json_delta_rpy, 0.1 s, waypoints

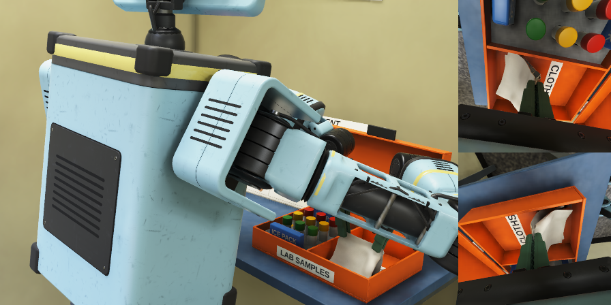R 453 -199 100, 9 33 -94, -100 1 -9, 2. L 455 -101 101, 9 -15 -99, 100 0 9, 3. Base. Camera -537 -803 636, 64 72 -28, 75 -66 2

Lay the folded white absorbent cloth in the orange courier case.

{"right": {"position": {"x": 9.1, "y": -0.7, "z": -7.5}, "rotation": {"roll": 0.0, "pitch": -0.3, "yaw": 0.0}, "grip": 0.01}, "left": {"position": {"x": 9.6, "y": 0.4, "z": -7.5}, "rotation": {"roll": 0.1, "pitch": 0.0, "yaw": 0.1}, "grip": 0.01}, "base": {"forward": 0.1, "left": 0.4, "turn_left": 0.0}}
